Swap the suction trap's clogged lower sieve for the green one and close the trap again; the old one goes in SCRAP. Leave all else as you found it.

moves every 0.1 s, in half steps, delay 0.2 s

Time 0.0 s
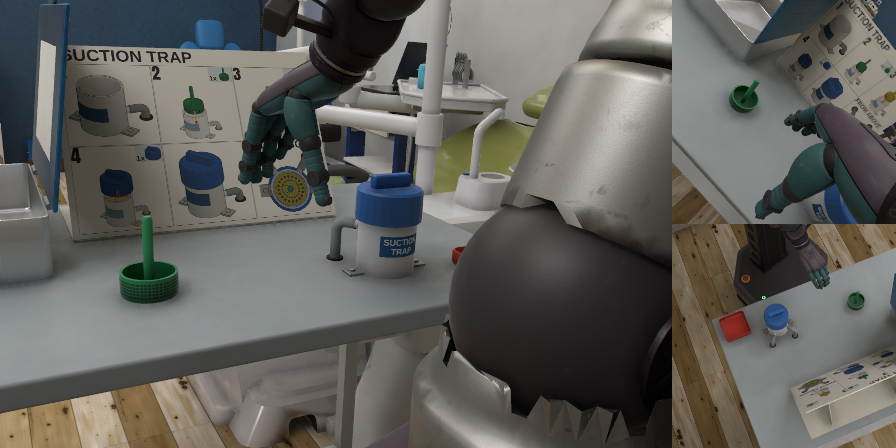C517 R485539417500600500429500570096t515488623i521606624m504606625r487607622l472604602e559450338

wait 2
Ri501500500r500489501l500498501
Ri502500500m501500500r500458494l502476507
Ri502500500m502500500r502437467l506446496
Rm502500500r503450448l507440468
Rl505462455
Rl501489465
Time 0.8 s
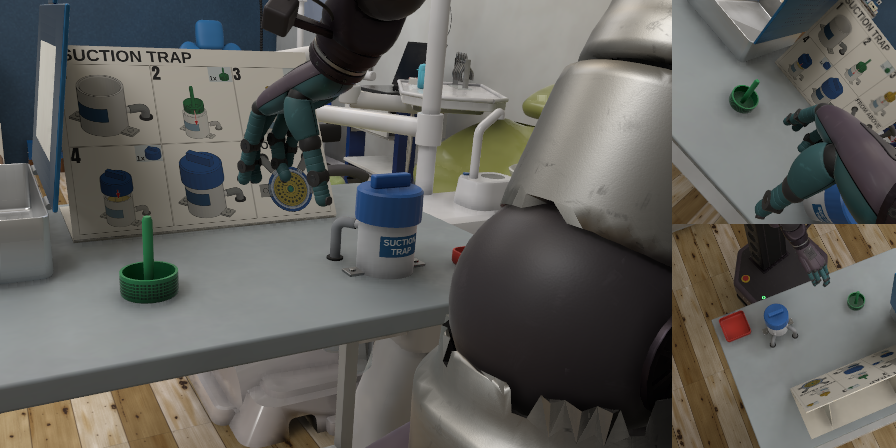C517 R485539417500600500429500570096t515488623i523605624m505606625r489549602l476561605e559450338

Rl500500486
Rr500501495l500501494
R502488501
R505472504
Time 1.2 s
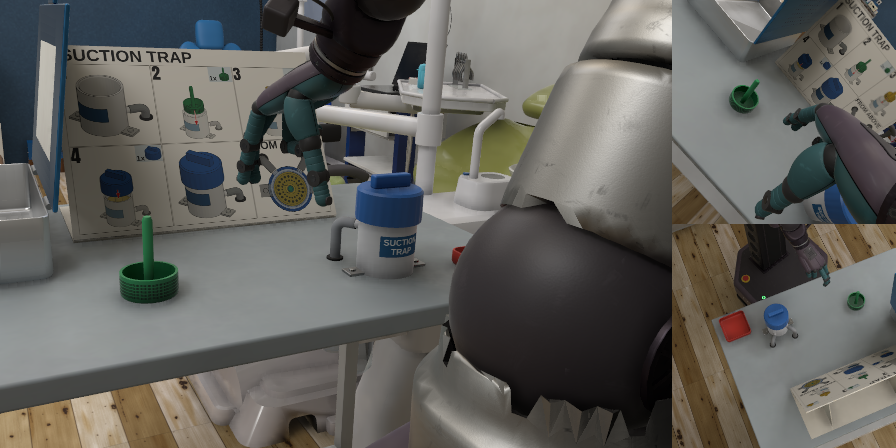C517 R485539417500600500429500570096t515488623i523606624m506606625r490539570l478538562e559450338

R517462520500506500500
R532466539500514500500
R551478561500524500500
R565490577500530500500
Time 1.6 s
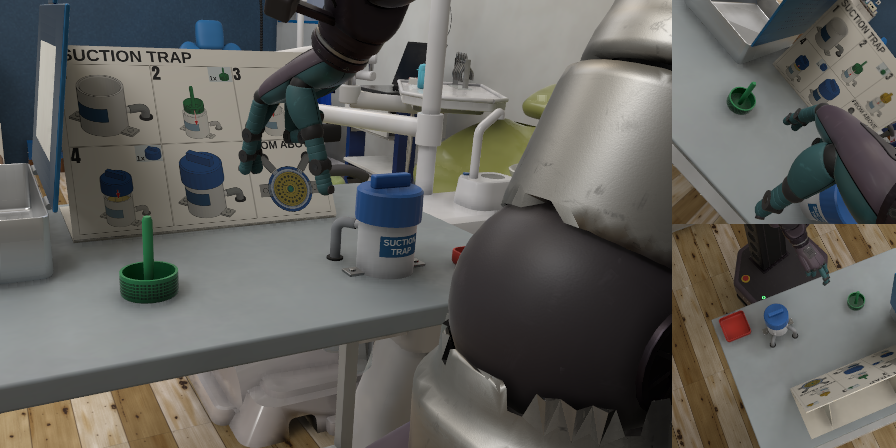C517 R487534419500600500430500571096t515488623i523606624m506606625r490540566l479539560e560450337

R574496588500532500500
R577498593500534500500
R579500594502534501500
R579500594502534501500e498512543
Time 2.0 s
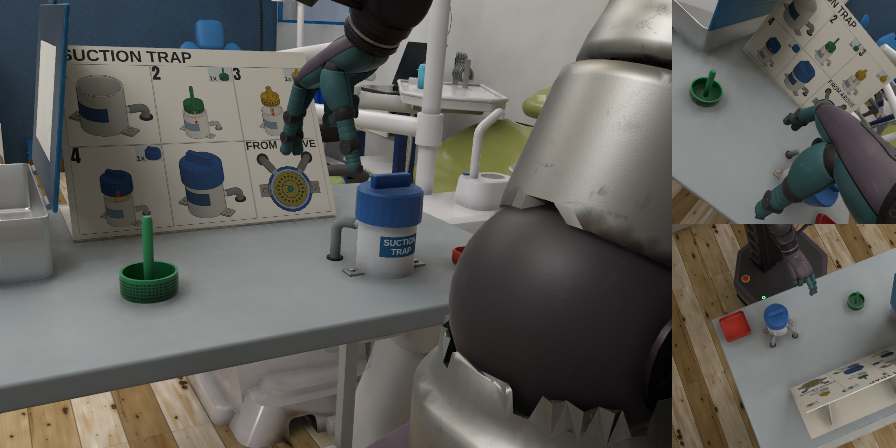C517 R498532432500600499443500582096t515488623i523606624m506606625r490540566l479539560e558450341

R574500588502532499500e500514544
R568500580501532498500
R551510561501526498500
R534520539
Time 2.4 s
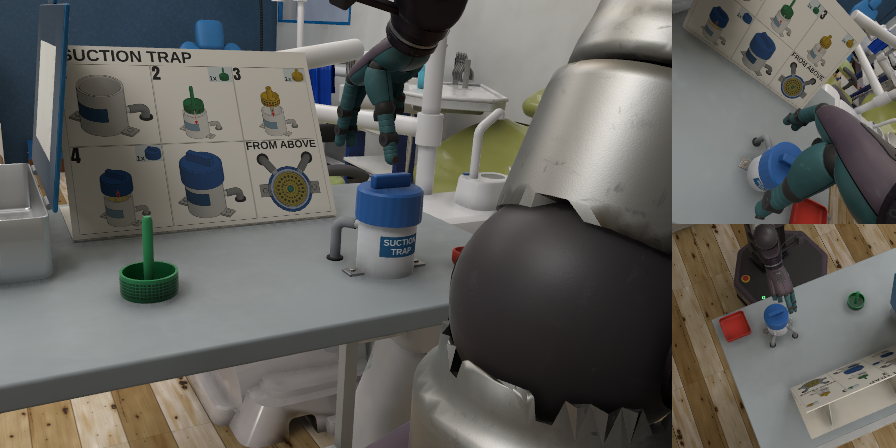C517 R512533449499600500461500592096t515488623i523606624m506606625r490540566l479539560e558453349

R517524520
hold
hold
hold
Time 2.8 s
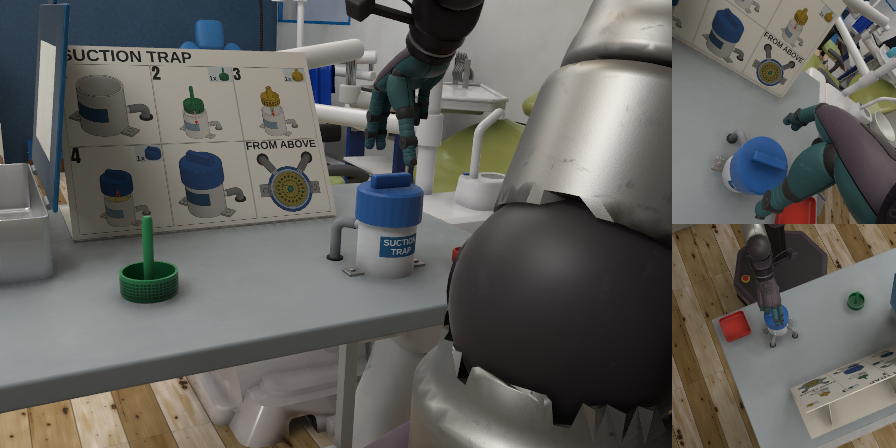C517 R518536456500600500470500595096t515488623i523606624m506606625r490540566l479539560e558455353

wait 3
R499498496
hold
hold
R501498498
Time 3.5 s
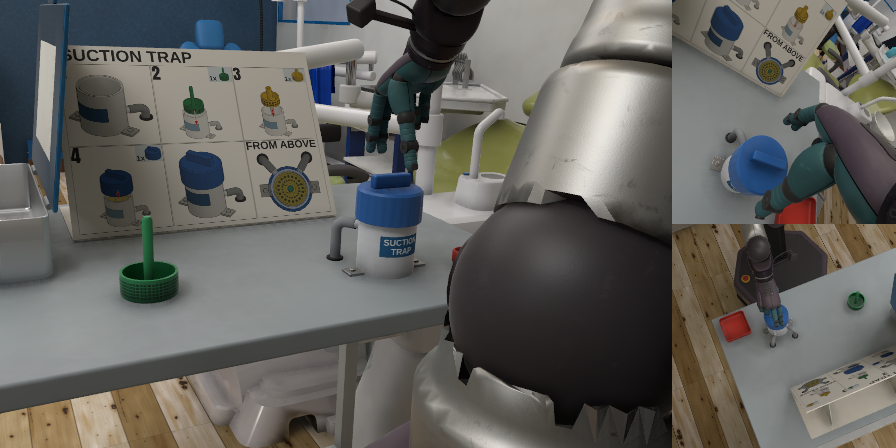C517 R518536456500600500470500595096t515488623i523606624m506606625r490540566l479539560e558454353

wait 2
R500514500
R501532502
R501546502
R502550501
R501546498
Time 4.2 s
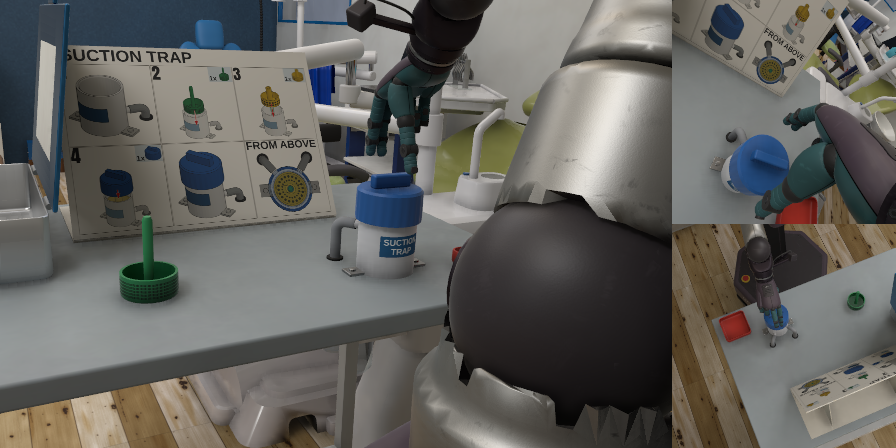C517 R518540457500600500470500595096t515488623i523606624m506606625r490540566l479539560e558455355

R501540498
R501526498
hold
hold
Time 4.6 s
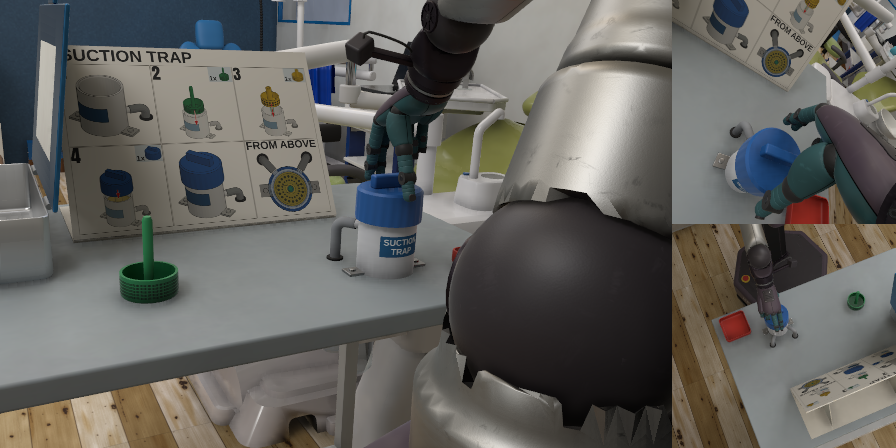C517 R518548457500600500470500595096t515488623i523606624m506606625r490540566l479539560e558457358

hold
Rt500505501i500493501m500495500
Ri500492501
Rt500506501i501493501m500495500
Rt500506500i501495500m500495500
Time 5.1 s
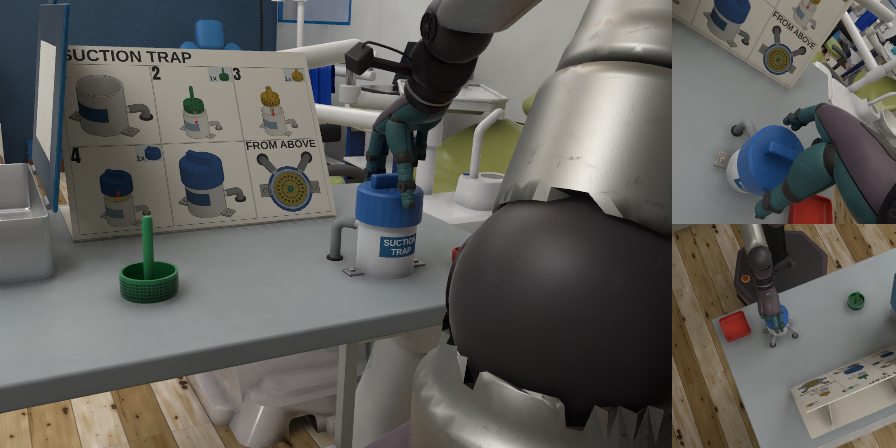C517 R518549457500600500470500595096t515491624i523601625m506604625r490540566l479539560e558457358

Rt500506500i500495500m500495500
Rt500503500i500496500m500495500
Rt500499500i500501500m500495500
Rm500495500
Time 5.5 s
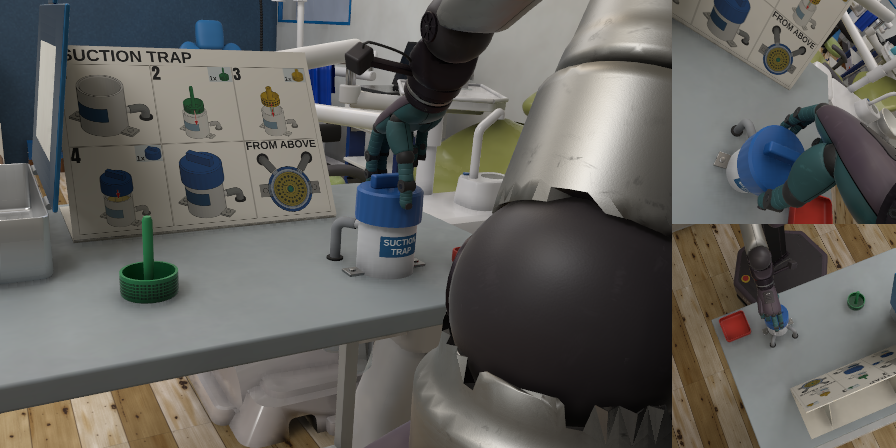C517 R518549457500600500470500595085t515496624i524595625m506598625r490540566l479539560e558457358

Rt500503501i500499500m501500500
Rt500520502i499490501m500493500r500500498l500501499
Rt501537499i499482501m500484499r500500497l501500497
Rt502548494i498476500m499477497r500500497l501501497
R499500498500496500500r500500497
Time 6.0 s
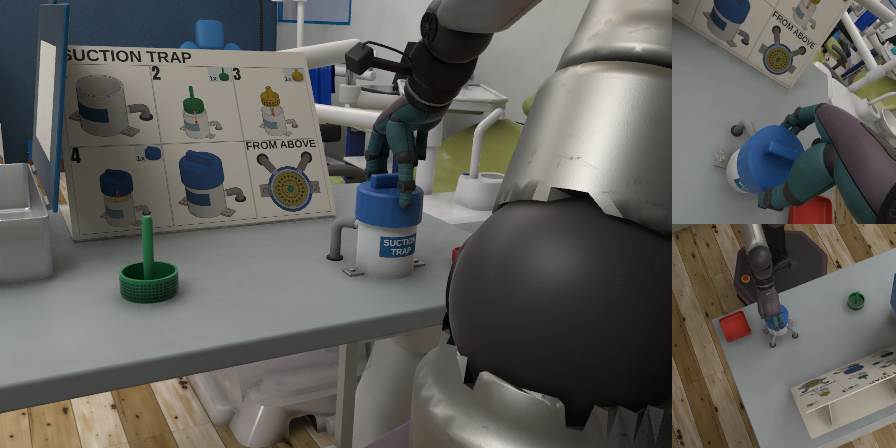C517 R518549457500600500470500595081t515498625i524595625m506594625r490540565l479539559e558457358

R498500499500480500500i498476500m500477497r500500497l501500497
R498500499500460500500r500500497l500500498
R498498499500446500500r500500497l500500498e598570521
R498498499500440500500t498545494r500500497l500500498
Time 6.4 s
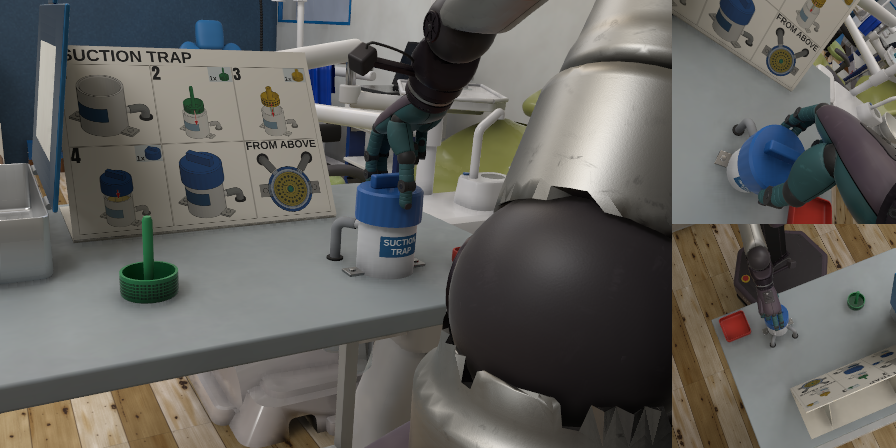C517 R518549457500600500461500592079t518500625i523595625m504594625r490540561l479539555e562460359

R499498498499438502500
R499498498499436502500t497545494r500501498l500501498
R499498498499436502500
R499498498502442501500
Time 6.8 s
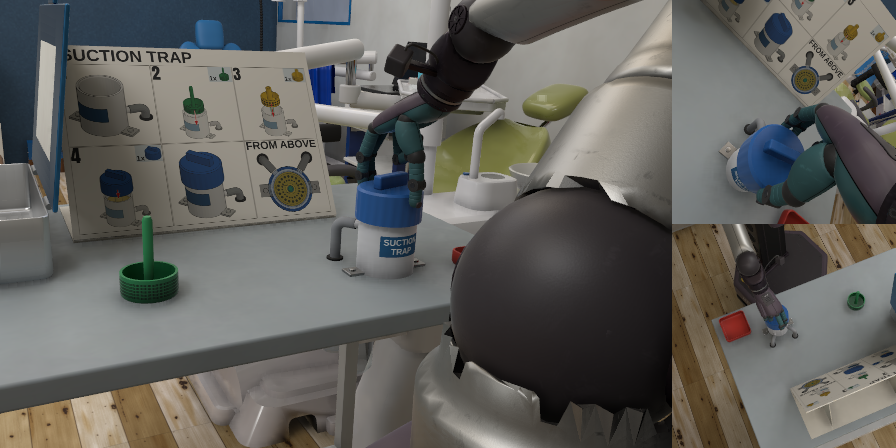C517 R518549457500600500431500572079t517500625i524595625m505594625r491540558l479540553e578474363

R499498498502460501500t499545494m501477497r499501499l500501499
R499498498500480500500
hold
Rr500501499
